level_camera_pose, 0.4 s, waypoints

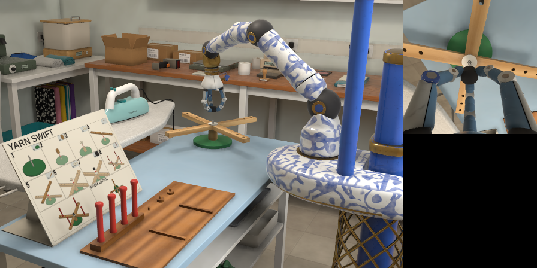R 57 526 2044, 6 100 4, 26 3 -97, 24, tips 0 -21 146, 17 10 146, -16 9 145. Base. Camera 1465, 0 30 95, 100 -2 0
R514632761506600504526503403024t500500500i500500500m500500500 B500500500

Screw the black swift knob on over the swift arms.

R515637761504600504526503403009t500522488i474482482m524484484
